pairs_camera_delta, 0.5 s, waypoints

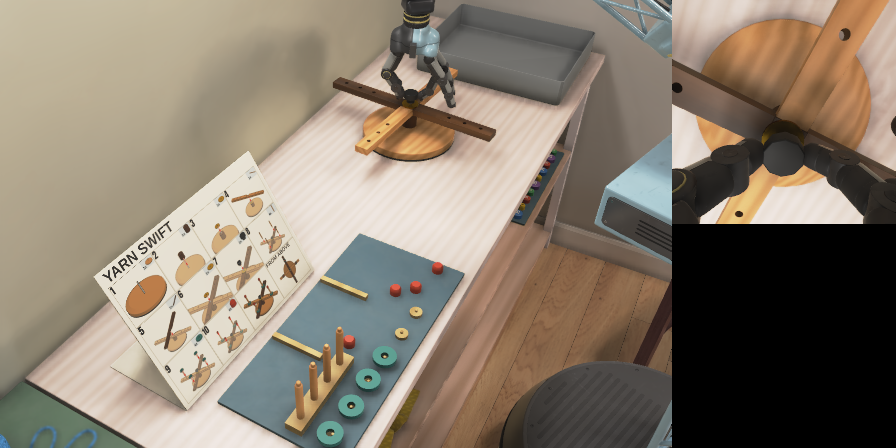R 184 -323 1715, 1 76 65, 99 10 -13, 28, tips 0 -27 175, 30 95 176, 0 24 177, -30 98 175. Base. Camera 1006, -1 -76 -65

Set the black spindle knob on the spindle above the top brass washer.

position x=+1 y=+2 z=+3 rotation rx=-0.1 ry=+34.2 rz=+29.3 grip=-15 thumb thumb_x=+0 thumb_y=+8 thumb_z=-3 index index_x=+0 index_y=+0 index_z=+0 middle middle_x=+0 middle_y=-12 middle_z=-4 ring ring_x=+0 ring_y=+0 ring_z=+0 | base forward=+0 left=+0 turn_left=+0.0
